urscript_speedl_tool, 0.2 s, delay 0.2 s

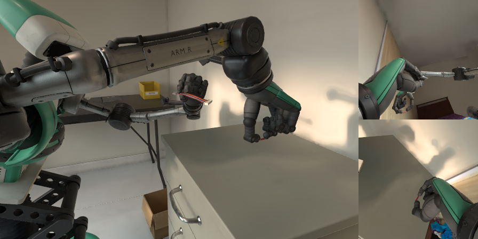R 167 175 397, 0 100 0, 88 0 48, 7, tips 18 31 107, 18 61 108, 7 43 69, -10 41 62, -22 40 56. L 9 96 544, -19 5 -98, -12 99 7, 0, tips 15 -39 124, 25 -52 126, 6 -55 125, -9 -41 61, -21 -40 55. Camera 263, 0 30 95, 100 2 0

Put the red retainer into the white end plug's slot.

speedl(in_tool([0.153, -0.011, -0.167, -0.07, 0.05, -0.89]), a=5) # right
rq_move(241) # right
set_thumb([0.000, 0.000, 0.000]) # right
set_index([0.001, 0.001, 0.005]) # right
set_middle([0.000, 0.000, 0.000]) # right
set_ring([0.001, -0.001, 0.006]) # right
set_little([0.003, 0.000, 0.006]) # right
speedl(in_tool([0.000, 0.000, 0.000, 0.00, 0.00, 0.00]), a=5) # left
rq_move(255) # left
set_thumb([0.000, 0.000, 0.000]) # left
set_index([0.000, 0.000, 0.000]) # left
set_middle([0.000, 0.000, 0.000]) # left
set_ring([0.000, 0.000, 0.000]) # left
set_little([0.000, 0.000, 0.000]) # left
